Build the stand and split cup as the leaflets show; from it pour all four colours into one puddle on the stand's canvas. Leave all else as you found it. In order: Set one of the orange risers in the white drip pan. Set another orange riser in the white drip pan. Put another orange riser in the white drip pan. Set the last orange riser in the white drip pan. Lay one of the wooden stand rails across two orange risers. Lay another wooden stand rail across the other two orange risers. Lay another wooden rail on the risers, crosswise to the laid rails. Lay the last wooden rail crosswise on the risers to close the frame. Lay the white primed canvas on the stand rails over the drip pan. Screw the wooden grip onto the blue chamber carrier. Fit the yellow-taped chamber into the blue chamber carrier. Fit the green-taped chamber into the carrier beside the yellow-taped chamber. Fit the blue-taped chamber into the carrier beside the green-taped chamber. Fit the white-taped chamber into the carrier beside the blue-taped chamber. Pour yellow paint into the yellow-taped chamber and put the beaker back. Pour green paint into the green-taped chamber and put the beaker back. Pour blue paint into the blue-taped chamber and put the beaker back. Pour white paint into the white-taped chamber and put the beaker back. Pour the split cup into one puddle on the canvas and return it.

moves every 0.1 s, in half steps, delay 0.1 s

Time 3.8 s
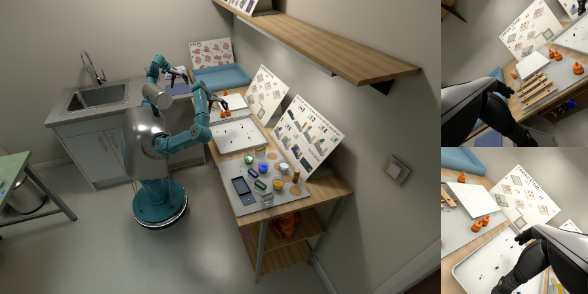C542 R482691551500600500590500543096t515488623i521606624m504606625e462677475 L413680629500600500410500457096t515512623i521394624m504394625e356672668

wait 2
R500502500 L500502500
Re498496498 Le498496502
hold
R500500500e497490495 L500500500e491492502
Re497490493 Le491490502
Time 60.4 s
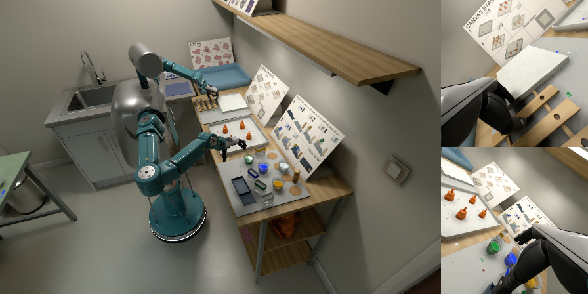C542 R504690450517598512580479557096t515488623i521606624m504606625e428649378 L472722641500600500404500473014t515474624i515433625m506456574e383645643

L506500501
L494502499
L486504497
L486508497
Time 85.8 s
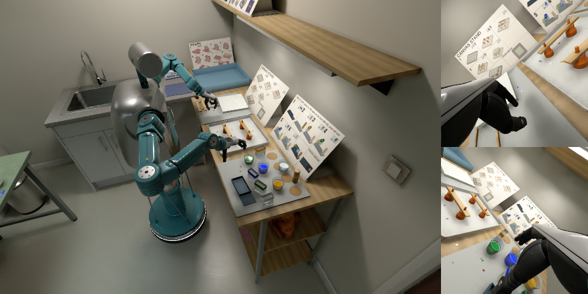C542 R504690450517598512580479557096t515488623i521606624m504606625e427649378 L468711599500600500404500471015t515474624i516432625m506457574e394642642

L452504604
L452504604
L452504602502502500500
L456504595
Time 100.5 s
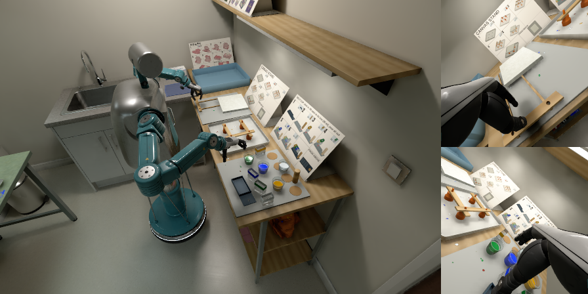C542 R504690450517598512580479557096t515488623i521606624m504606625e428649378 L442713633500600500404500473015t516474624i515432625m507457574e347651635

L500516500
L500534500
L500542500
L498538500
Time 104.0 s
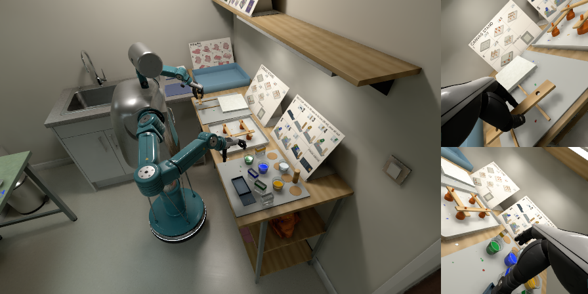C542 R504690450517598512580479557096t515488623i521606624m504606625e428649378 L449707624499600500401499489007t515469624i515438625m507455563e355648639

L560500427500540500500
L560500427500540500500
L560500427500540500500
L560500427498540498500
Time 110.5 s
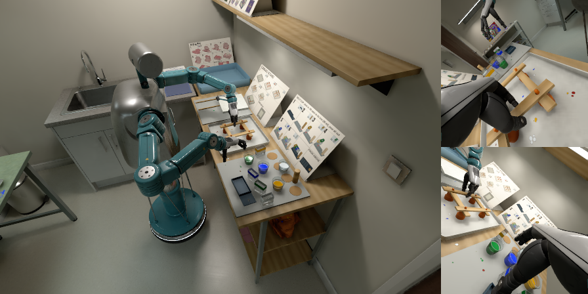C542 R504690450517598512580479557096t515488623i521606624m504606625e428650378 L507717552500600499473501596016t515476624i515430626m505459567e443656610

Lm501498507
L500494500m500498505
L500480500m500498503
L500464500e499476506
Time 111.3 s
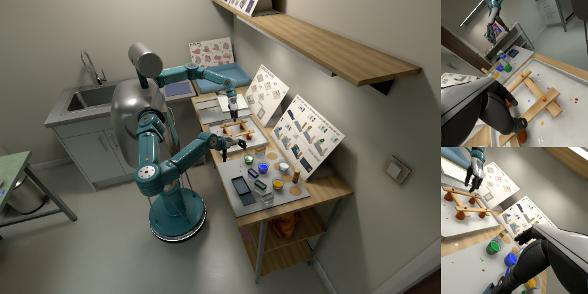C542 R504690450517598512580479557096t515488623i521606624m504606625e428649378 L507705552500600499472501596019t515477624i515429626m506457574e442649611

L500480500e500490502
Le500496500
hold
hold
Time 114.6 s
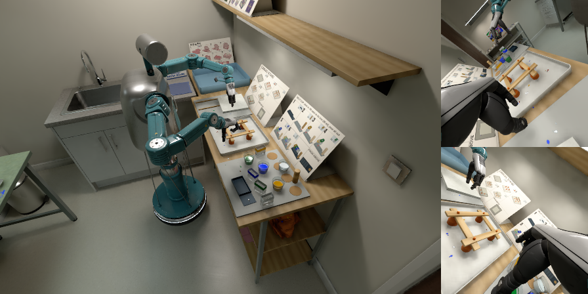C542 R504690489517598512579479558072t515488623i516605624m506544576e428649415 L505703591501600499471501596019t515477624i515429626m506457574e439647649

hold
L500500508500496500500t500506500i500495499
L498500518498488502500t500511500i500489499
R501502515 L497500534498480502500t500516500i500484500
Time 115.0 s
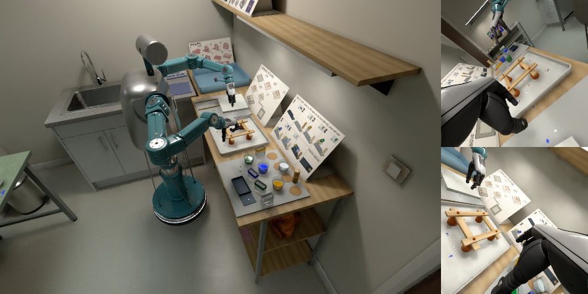C542 R504690489517598512579479558072t515488623i516605624m506543574e428649415 L505703592500600498468502595025t515481625i515425625m506457574e438647651

R503504535502502502500 L497500546496472501500t500518500i500482500
R508506561503506507500 L497498555495466503500t500519500i500482500
R510508580505508507500 L496500558495464503500t500518499i500483499
R513510595507508507500 L496500560495464503500t500514498i500487498e462486537
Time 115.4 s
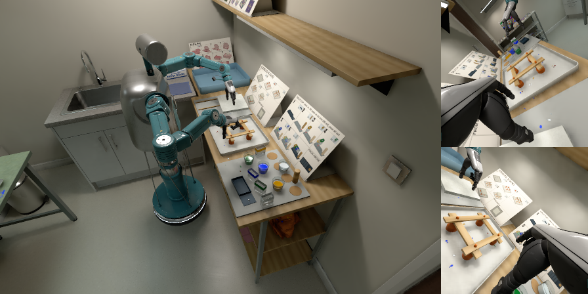C542 R505691500514598513582481555072t515488623i516605624m506543574e440645419 L505703603499600495447503585060t515504625i515401625m506457574e432647659

R512510602506508509500 L495498562495462503500
R513510607506508509500 L497498563495462503500t500504499
R514510609507510507500 L495500562495462503500
R514512609507510507500e596478587 L496498560495464503500
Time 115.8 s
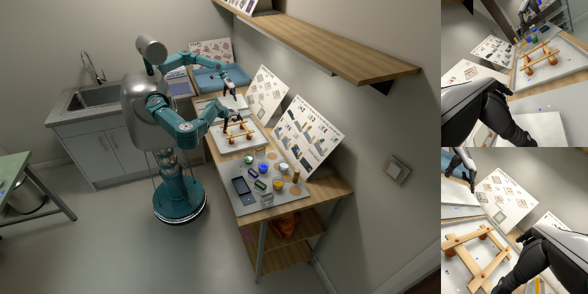C542 R508693522508598517586484549072t515488623i516605624m506543574e462640432 L504703616499600492426505567071t515512623i515395624m506457574e423644666

R512512609508508510500 L496498560495464503500
R512510609508508510500 L496500560495462503500
R512510609506510509500 L496498560496462501500e470484518
R513510607507510507500 L496500560496464501500
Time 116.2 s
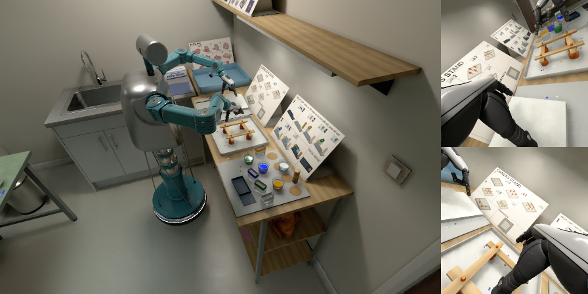C542 R510696545502598521590489543072t515488623i516605624m506543574e478638452 L503702628500599488411505545072t515512623i515395624m506457574e416642670

R513510607507508507500 L495500562495464503500
R513512607507508507500e537510606 L495500562495462503500
R512512609507508507500e529508606 L496498560497462504500
R513512607507510507500e521512606 L494500560497462504500
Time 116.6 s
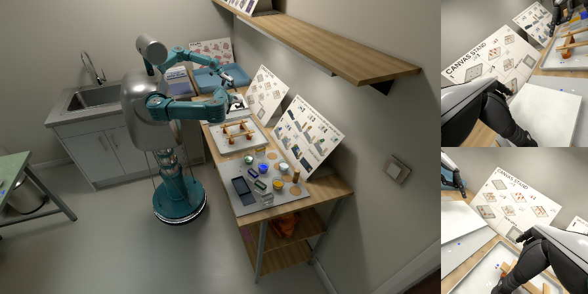C542 R513698568498597525593492537072t515488623i516605624m506543574e486640474 L502702641501599485402504520072t515512623i515395624m506457574e410640673

R513510607508510510500e513518605 L496500560495462503500
R513510607508508510500e505518603 L496498560495462503500
R513512607507508507500e497518604 L495498562495464503500
R512516600507508506500e490520598 L494500560495464503500
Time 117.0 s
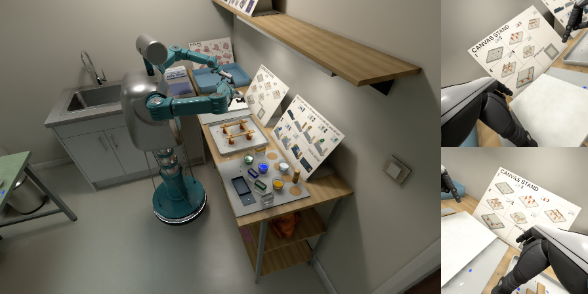C542 R515701590493595530595498530072t515488623i516605624m506543574e488643496 L501702653503598482400502493072t515512623i515395624m506457574e406639675

R512524592507508506500 L496500558496464501500
R509540565505506505500 L498514540498472502500
R505556534 L500532518500482502500
R504554511 L502538500
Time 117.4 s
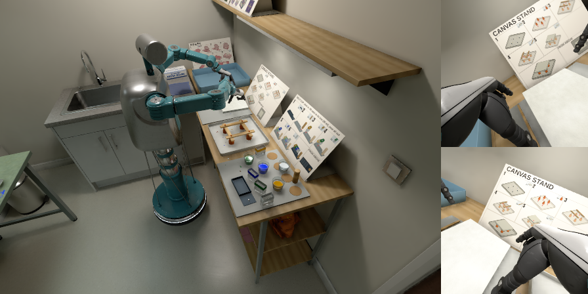C542 R517708605491594533597501526072t515488623i516605624m506543574e485650511 L501705662506598480404500473072t515512623i515395624m506457574e405640676

R502540500 L504532493500498500500
R500522500 L501520494
hold
L500502498
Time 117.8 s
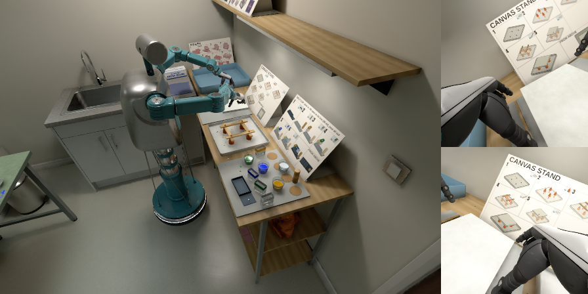C542 R517714605491594533597500526072t515488623i516605624m506543574e484653512 L501709661506598480404500472072t515512623i515395624m506457574e406641675

R500500498
hold
hold
hold
R494518499500504500500 L502520498500504500500
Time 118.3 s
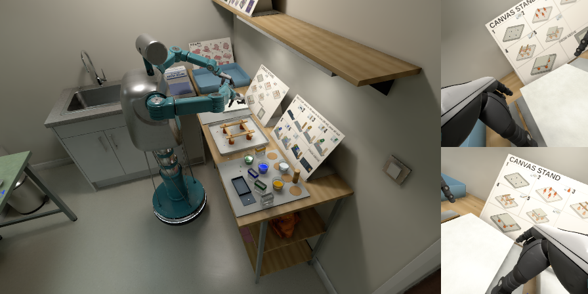C542 R517714605491594533597500526072t515488623i516605624m506543574e484653511 L501710661506598480404500472072t515512623i515395624m506457574e406642675

R490536498498508500500 L507538495500508500500
R488546498498510502500e494518511 L509546494500508500500e522514492
R490542500500508502500 L507542493500506500500
R494536501500504500500 L505538497500504500500
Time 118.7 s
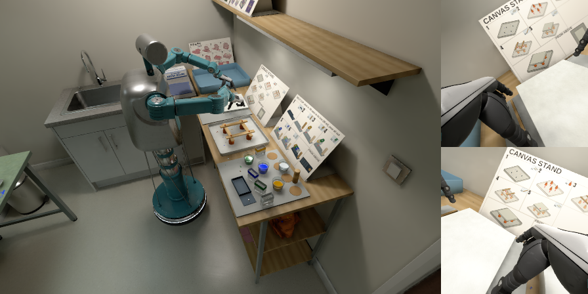C542 R515721604492594533598501521072t515488623i516605624m506543574e483657513 L502717660505598480403500476072t515512623i515395624m506457574e410644674

R495530503 L500532498
R499524506 L500524498
R498516508 L501518494
R498508510 L502508490
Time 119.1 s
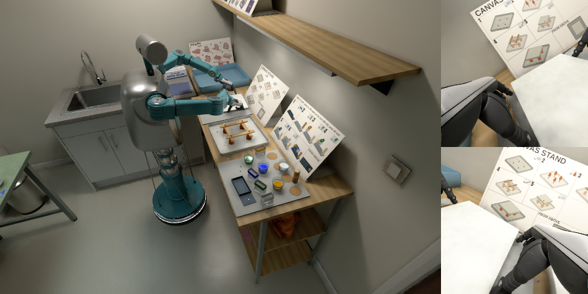C542 R514727605493594533598501520072t515488623i516605624m506543574e482661515 L503723659505598480403500477072t515512623i515395624m506457574e411647673

R498502510 L502502488
R497498514 L503502486
R495498513 L505502487t503500500
R496498511t504500500 L502502488
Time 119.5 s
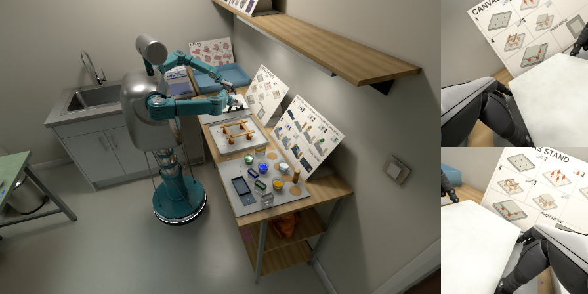C542 R514727607493594533598500520072t511487623i514605624m506543574e481661517 L503724658505598480403500477072t511513622i514394624m506457574e412647673

Rt506501501 Lt506499501i502500500
Rt507501501 L502502490t507499501i503500500
Rt509501501i503501500 Lt509499501i504500501
hold
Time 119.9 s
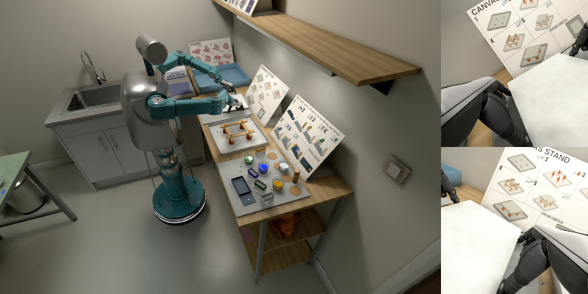C542 R514727607493594532598501520072t510487622i513605624m506543574e481661517 L503724657505598480403500477072t511512622i513394623m506457574e412647673

Rt510501501 Lt510499501i505500501
Rt511501501i504501500 Lt511499501
R494494511t511502501 L504496491i505501501
R494478511t512502501 L504480491t512499500
R493458513t512502501i504501500 L504460493
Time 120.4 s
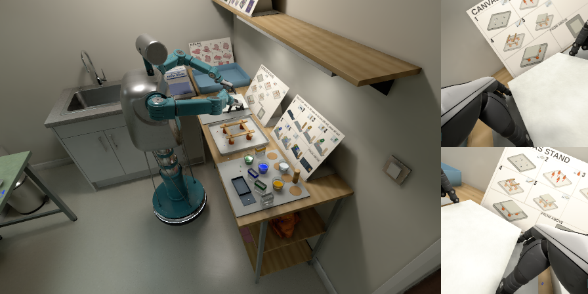C542 R514727607493594532598501520072t512488623i514606623m506543574e481660517 L503723658504598481403500477071t512512623i515394623m506457574e411647673

R493440515t513501501e505464503 L502442492t512500500
R493432515t513501501i504500501e505458503 L500436492t514500500i504501501
R494432511t514501501e506460499 L502436488t513500500
R493440503t515501501e507466487 L502444478t513500500
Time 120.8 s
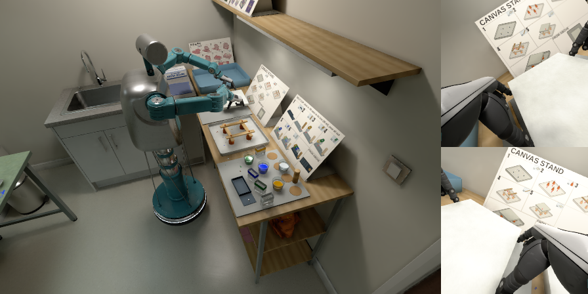C542 R514716607493594532598500520072t512488623i515606623m506543574e483653516 L503712659505598481403500477072t514512623i515394624m506457574e408642674

R496454481e512472472 L503458456t514500500
R496468458502498500500t515502501 L504474433496498499500i504501501
R498482438 L506488411t513499500e523482488
R499490426500498500500t516502501 L506496399496498499500
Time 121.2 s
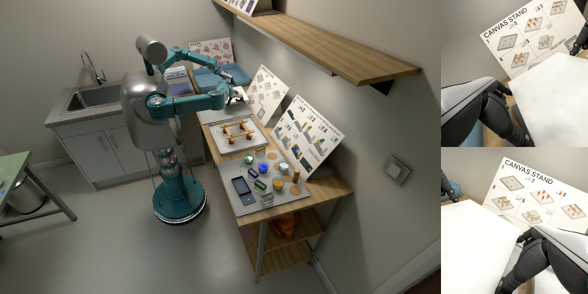C542 R515708600493595532598500521072t513487623i515605624m506543574e486649505 L503705651505598480403500476072t514513623i516394624m506457574e409638674

R500494420500498500500 L506498393496498499500t511499500
R498494420500498500500e508488422 L504500393t509499500
R500494422500498500500t516503501e502484421 L504500393496498499500t508499500i503501500
R500494420500496500500e498488422 L504500393494498499500t507498500
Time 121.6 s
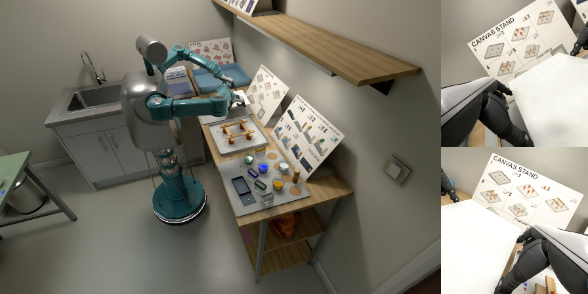C542 R516708581493595530598500522072t515487623i515605624m506543574e488647487 L503705633505598479403500475072t512512622i516394624m506457574e416638670

R500494420i503502500e492490419 L504500393494498499500t505498500
R500494420500498502500 L502502392496498499500t508499500
R502494421500498502500 L502500392496498499500t508499500
R502494419500498500500 L502500392i504503501e554502456
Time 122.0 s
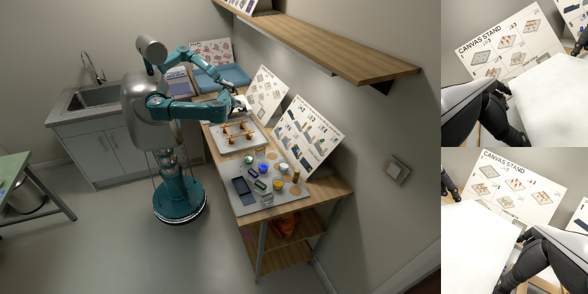C542 R517707563493595529597500524072t516487623i515606624m506543574e486645470 L504705614506597478404500473071t509511622i515393623m506457574e426638664

R502494419500498500500t513503501 L502500392496500499500i504505502e555498450
R502494419500498500500 L502498392496500497500t510500501i505507503
R500494420500498500500 L501500394496498497500i505508503
R500494420500498500500t513503501e463492433 L501500394i505510503
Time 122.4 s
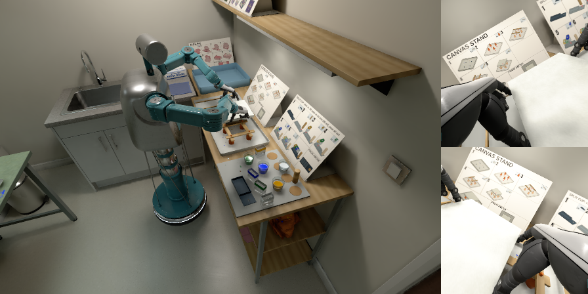C542 R518707544493596528597500526072t516487623i515606624m506543574e479644453 L505705595507597477404500471071t509511622i515394623m506457574e436639654

R502496421500498500500e460490437 L501500394496500499500i505511503
R502496421500498500500 L500500392494500499500i505511503
R502494423500498500500t513504501 L499500394i504511503e544506427
R502494429500498500500 L500500400496500499500i504512504e540504426
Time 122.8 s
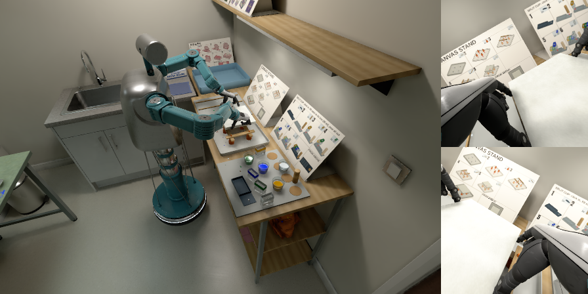C542 R519707526493596526596500527072t515487623i515606624m506543574e469643439 L505706576508597476405500468070t509513621i515398624m506457574e445641641

R502500443502498500500 L499502416t510497501i505512503e529506439
R499506463502498500500 L499508436496502499500e519512455
R499510487 L500514459t510496501i505509502e512512472
R497514504i504501499 L499518477t508496501
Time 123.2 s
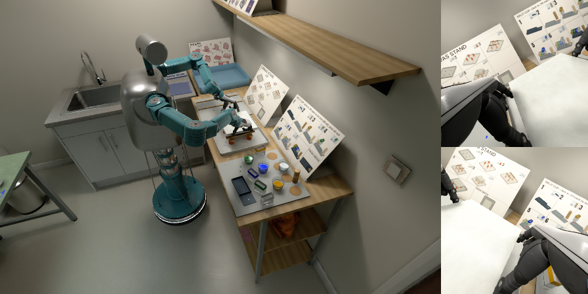C542 R520708513492596526596500529072t515488623i515606624m506543574e463644433 L505707563509597475405500468067t510513621i515403626m506457574e449643632

Lt509496502
R495500513 L499500485t509496501
Ri504499501 Li505507502
Ri504496502
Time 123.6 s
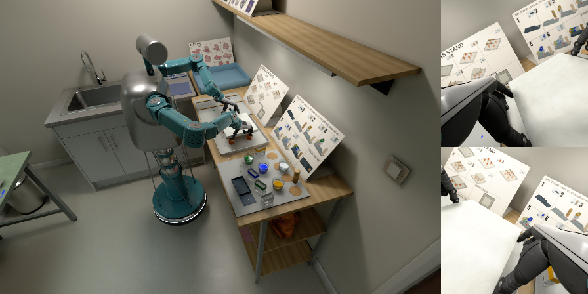C542 R520710512492596526596500529072t516488623i515606622m506543574e463644433 L505709563509596475405500467067t510511622i515402626m506457574e449643632

Ri504494503
Ri504492503
Ri504491503 Li505507502
Rt512504501i504491502 Li505506501
Ri504491503 Li505505501
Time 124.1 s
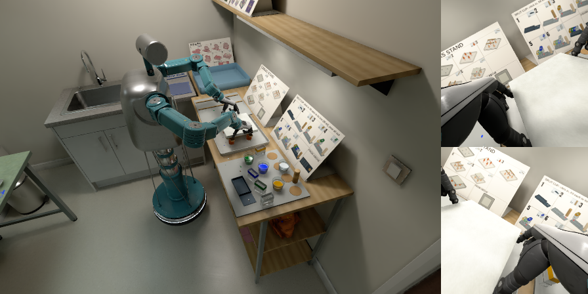C542 R520709512492596526596500528072t516486622i515602624m506543574e463644433 L505709563508597475405500468065t510509622i515403626m506457574e449643632

Rt512506502i504491503
Ri504491503 Li505504501
Rt512507502i504491502
hold
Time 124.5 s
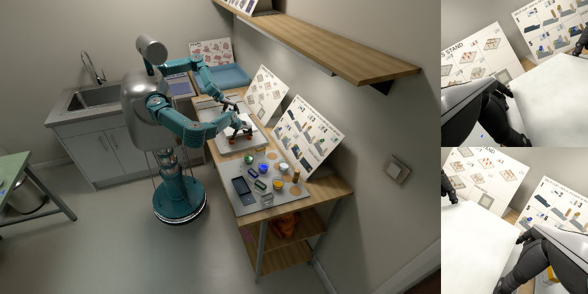C542 R520709512493596526596500528069t516487623i515598626m506543574e463644433 L505709563508597475405500468065t510509622i515402626m506457574e449643632

Rt511507502
Rt511507502 Li505505502
Li505506502
hold
R495500513t511507502i505494502 L499500485
R495508513502496500500 L497506483498500500500i505505501
R496514511502494500500t511507502 L495514483498498500500
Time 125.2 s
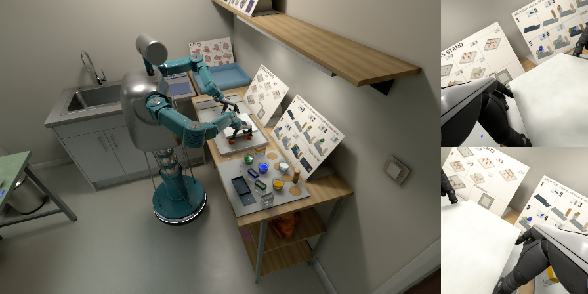C542 R521710512493596525596500529068t516487623i515597626m506543574e463644433 L505710563508597475406500467065t510509622i516403626m506457574e449644631

R496516511 L498516481i505504501
R495514513t510507502 L499514484
R495512513 L499510485
R495508515i505495501 L499508485
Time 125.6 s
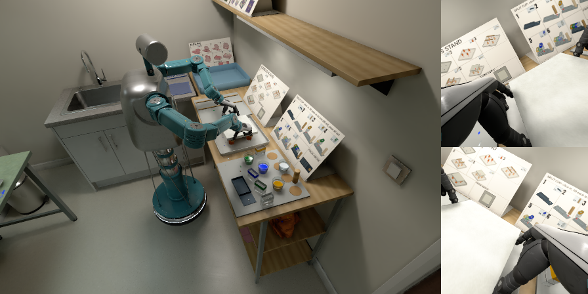C542 R521714512492596525595500530067t516488623i515598626m506543574e464646434 L504713562509597475406500466065t510509622i516402626m506457574e450646631

R495504515 Li504505501
Ri505496501
Rt510506501
hold
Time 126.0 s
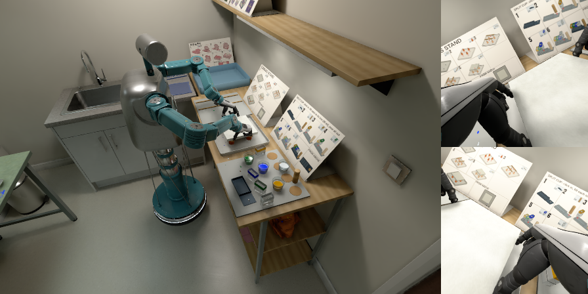C542 R521714512492596525595500530067t515489623i516598626m506543574e464646434 L504714562509597476406500466065t510509622i515402625m506457574e450647630

Li504506502
R494498511t510505501 L500498488
R497498505i505495501 L497498495i505507502
R498500500t510504501 L496498501
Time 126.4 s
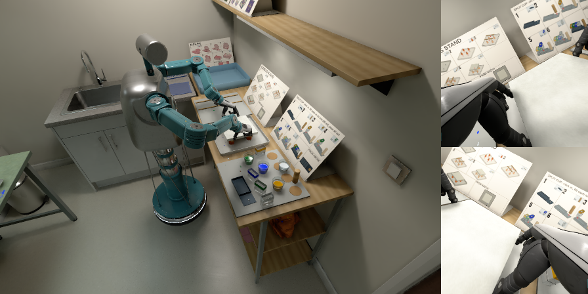C542 R521714512492596526595500530066t517490623i517598626m506543574e463646433 L504714562509596475406500466064t511509622i516403626m506457574e449647631

R501500494t509502500 L493500507
R502496490t507502500i502496501 L494498509498500500500t505499501
R504488491t504502500i501497501 L496490509t505499500
R504476491i497505500 L496478509t502500500i501500500e496480511
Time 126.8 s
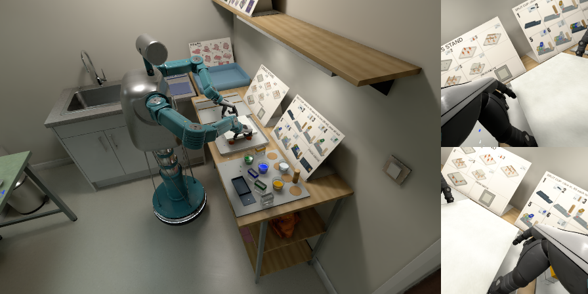C542 R521714510492596526595500531061t523492623i520592627m506543574e462646432 L503713564509596474406500466060t517508623i520409627m506457574e448647633

R504460493t498500500i496511498 L496460509t502500500i496490498e496468509
R502448492t493497500i496511497 L498448508t501503501i495487497e493462513
R501448494t493496500i498507498 L499446506t500504501i496489497
R501458496t494497500 L499458506t496503500
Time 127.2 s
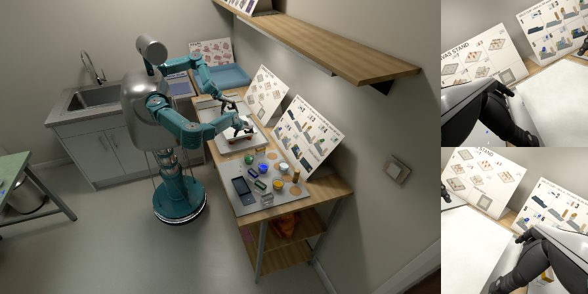C542 R522704508492596526595500531069t518489623i516603625m506543574e460643430 L503704566510596474406500466069t519511623i516397625m506457574e447640636

R500478498 L499478504
R500492498 Lt497500500
L500500500i500499500
hold
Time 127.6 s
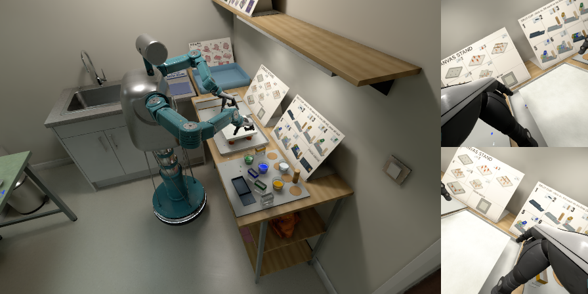C542 R522701508492596526595500531071t515488623i516605624m506543574e459642430 L502701566509596474406500466071t515512623i516395624m506457574e447638636

hold
B500498500
B499493500
B499487500
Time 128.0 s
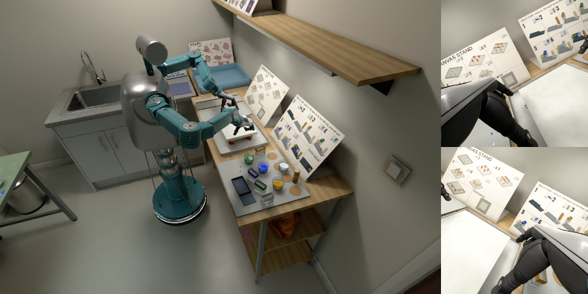C542 R522701507492596526595500531071t515488623i516605624m506543574e460642429 L503701565509596474406500466071t515512623i516396624m506457574e447638635

B499481500
B498475499
B498469499
B498463500
